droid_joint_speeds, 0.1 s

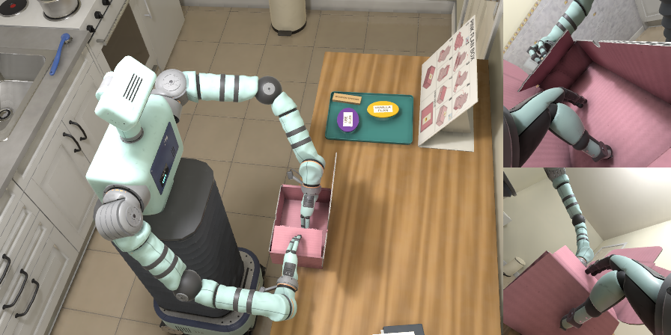R joints 27 14 2 65 134 -102 -59, 474 -110 942, 7 79 -62, 6 61 79, 81, tips 13 -10 103, 18 80 106, 3 89 105. L joints 80 33 -108 70 -42 33 96, 484 42 873, 0 -2 -100, -3 100 -2, 81, tips 13 7 103, 18 -89 104, 3 -90 105. Torso joints 340. Base. Camera 694 -820 2454, -23 54 -81, 97 21 -13

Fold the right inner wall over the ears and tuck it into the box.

[0.01, -0.01, 0.00, -0.02, -0.01, 0.00, -0.01, 0.02, 0.000, 0.010, 0.005, -0.013, -0.017, 0.007, 0.000, 0.000, 0.000, 0.00, 0.00, 0.00, 0.00, 0.00, 0.00, 0.00, 0.01, 0.000, 0.000, 0.000, 0.000, 0.000, 0.000, 0.000, 0.000, 0.000, 0.000, 0.000, 0.000, 0.00]
